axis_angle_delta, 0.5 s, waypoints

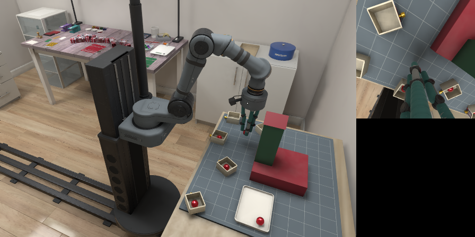R 501 105 93, 0 0 -100, 95 -31 0, 25. Base. Camera 561 -795 804, -32 73 -61, 92 40 0

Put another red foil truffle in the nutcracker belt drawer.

position: 6.1 11.2 -0.4; rotation: 0.10 -0.12 0.99 4.6; gripper: 2.3
base: 0.0 0.0 0.0
